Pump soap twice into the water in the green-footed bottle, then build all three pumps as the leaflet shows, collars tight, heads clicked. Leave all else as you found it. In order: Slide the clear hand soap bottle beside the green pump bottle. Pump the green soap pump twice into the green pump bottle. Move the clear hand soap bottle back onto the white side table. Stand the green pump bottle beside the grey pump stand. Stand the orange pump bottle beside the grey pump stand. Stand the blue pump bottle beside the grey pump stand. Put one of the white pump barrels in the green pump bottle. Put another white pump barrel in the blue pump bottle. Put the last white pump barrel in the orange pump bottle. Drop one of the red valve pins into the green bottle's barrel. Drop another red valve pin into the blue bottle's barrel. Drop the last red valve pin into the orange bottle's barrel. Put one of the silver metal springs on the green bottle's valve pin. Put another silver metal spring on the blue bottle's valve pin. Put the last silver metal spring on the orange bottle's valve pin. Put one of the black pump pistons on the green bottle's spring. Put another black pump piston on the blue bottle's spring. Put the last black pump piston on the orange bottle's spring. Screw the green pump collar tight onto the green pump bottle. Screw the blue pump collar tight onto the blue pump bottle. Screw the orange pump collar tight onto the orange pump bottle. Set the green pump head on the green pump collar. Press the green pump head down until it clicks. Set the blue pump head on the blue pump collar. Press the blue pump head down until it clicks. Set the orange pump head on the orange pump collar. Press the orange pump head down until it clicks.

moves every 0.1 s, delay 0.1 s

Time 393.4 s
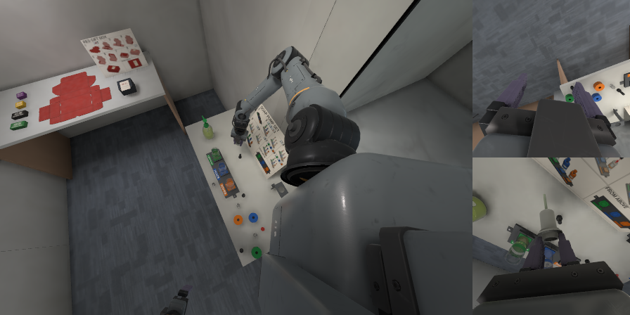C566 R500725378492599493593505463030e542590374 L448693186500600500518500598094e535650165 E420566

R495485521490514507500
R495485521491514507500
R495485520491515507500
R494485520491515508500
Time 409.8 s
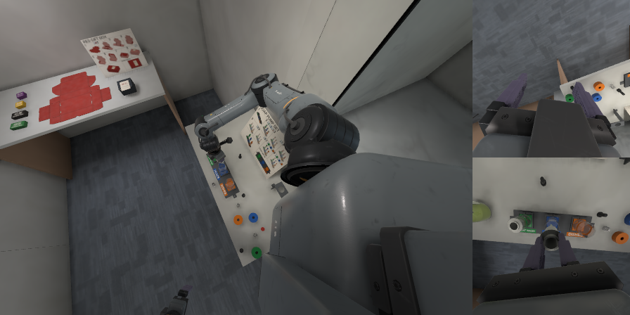C566 R474708343511599509565500424029e525608366 L448693186500600500518500598094e535650165 E420566

hold
R496504496
R492508493
R494514495
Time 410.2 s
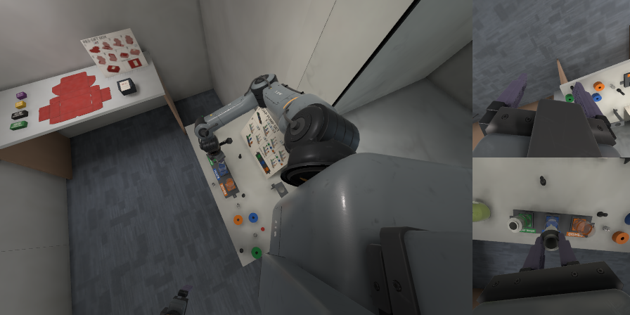C566 R474709342511599509565500424029e525609365 L448693186500600500518500598094e535650165 E420566

R499519500
R503525503
R504529503
R504529503
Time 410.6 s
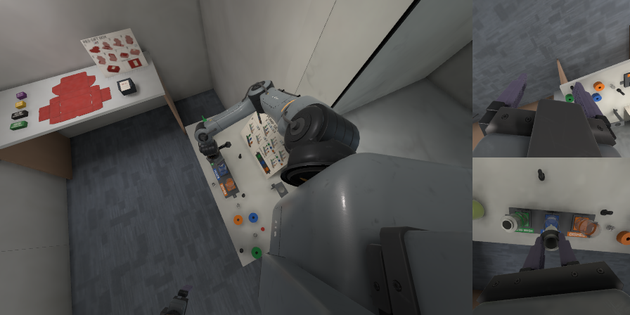C566 R473720341511599509565499424029e523614362 L448693186500600500518500598094e535650165 E420566

R503526503
R502522503
R502518502
R502512501
